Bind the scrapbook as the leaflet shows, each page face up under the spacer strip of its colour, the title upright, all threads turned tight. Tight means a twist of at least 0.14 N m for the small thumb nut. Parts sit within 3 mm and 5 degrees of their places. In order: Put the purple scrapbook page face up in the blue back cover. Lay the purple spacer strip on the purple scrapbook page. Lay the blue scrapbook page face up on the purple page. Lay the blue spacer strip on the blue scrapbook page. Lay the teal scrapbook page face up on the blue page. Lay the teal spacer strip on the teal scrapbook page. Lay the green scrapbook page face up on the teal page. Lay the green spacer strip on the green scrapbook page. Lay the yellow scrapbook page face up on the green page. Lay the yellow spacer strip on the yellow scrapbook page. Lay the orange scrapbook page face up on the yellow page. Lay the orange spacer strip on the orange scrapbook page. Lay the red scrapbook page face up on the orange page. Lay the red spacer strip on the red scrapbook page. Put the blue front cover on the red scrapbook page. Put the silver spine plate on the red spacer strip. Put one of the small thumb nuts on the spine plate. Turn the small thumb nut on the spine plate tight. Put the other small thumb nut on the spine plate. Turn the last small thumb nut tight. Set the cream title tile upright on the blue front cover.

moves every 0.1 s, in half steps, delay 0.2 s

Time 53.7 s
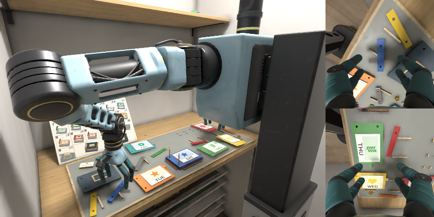C517 R573590476500600500439500579072t519456631i519544631m481544631r481456631e644507482 L460605382500600500405500530074t519545631i519454631m481454631r481545631e455509318

hold
hold
L503500501
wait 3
L501502497t500493500i500506500m500506500r500494500
L501506497t500487500i500512500m500512500r500488500
L501510497t500487500i500512500m500512500r500488500
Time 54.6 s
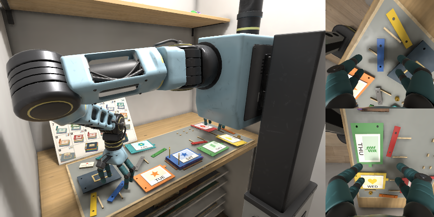C517 R573590476500600500439500579072t519456631i519544631m481544631r481456631e644507482 L460605383500600500405500530074t519545631i519454631m481454631r481545631e455509318

L501512497t500488500i500512500m500512500r500488500
L501512497t500488500i500512500m500512500r500488500
L499514498t500488500i500512500m500512500r500488500
L499514496t500495500i500512500m500512500r500488500
L499516496t500495500i500506500m500506500r500494500
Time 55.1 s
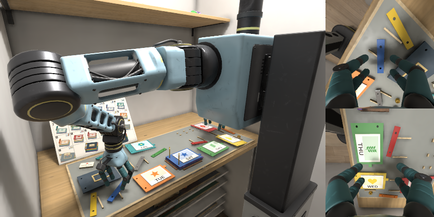C517 R573590476500600500439500579072t519456631i519544631m481544631r481456631e644507482 L460607382500600500405500530041t519527631i519470631m481470631r481530631e455509319

L499516496t500499500i500501499m500502499r500499499
L499514496500500500500t500493498i500509497m500509497r500491497
L499514496t500499500i500501500m500501500r500499500
L501514496t500495499i500509498m500509498r500491498
L501512496t500502501i500498501m500498501r500502501
